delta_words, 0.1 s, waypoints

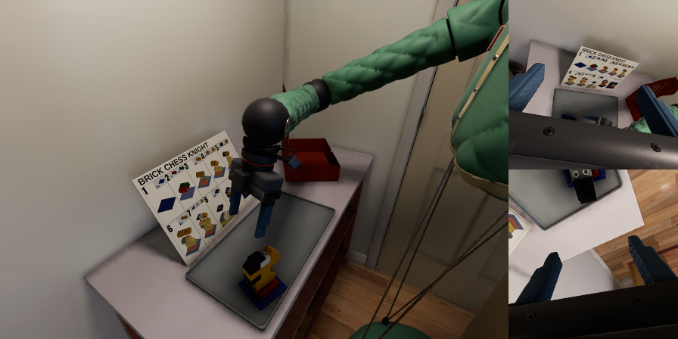R -31 351 397, -22 96 -18, 63 0 -78, 80. L -232 -34 276, -33 64 70, 61 -42 67, 110. Camera 1437, -2 50 87, 100 4 0

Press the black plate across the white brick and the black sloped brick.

done
